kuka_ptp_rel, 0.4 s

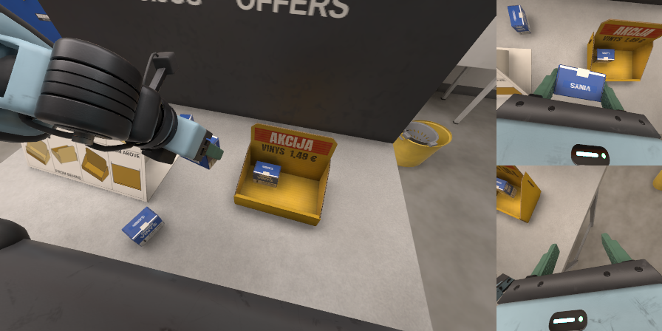R joints 146 107 -105 136 -87 69 0, 385 -396 1001, 51 28 -81, 50 -87 1, 80. L joints 140 52 -102 141 -108 75 77, 433 162 1013, 52 -14 -84, -27 -96 -1, 70. Torso joints 401. Base. Head 12 52. Camera 190 16 1298, 60 13 -79, 21 -98 0

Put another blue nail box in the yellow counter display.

R: PTP_REL {A1 0.07, A2 -0.06, A3 0.12, A4 -0.01, A5 0.08, A6 0.09, A7 0.05}
L: PTP_REL {A1 -1.01, A2 -21.04, A3 2.11, A4 -5.00, A5 -0.18, A6 6.20, A7 19.03}
L: GRIP(58.8)
